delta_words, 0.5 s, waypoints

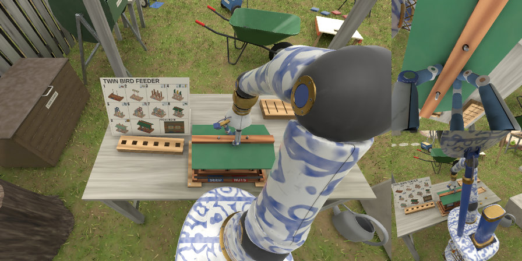R 148 578 399, 0 100 1, 1 -1 100, 19, tips 0 -38 146, 7 4 146, -5 4 146. Base. Head 0 54. Camera 1593, 0 81 59, 100 0 0

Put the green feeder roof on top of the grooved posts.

R down 1 tipaway 0 open 59t500481500i533520500m464519500 B500500500 E500500
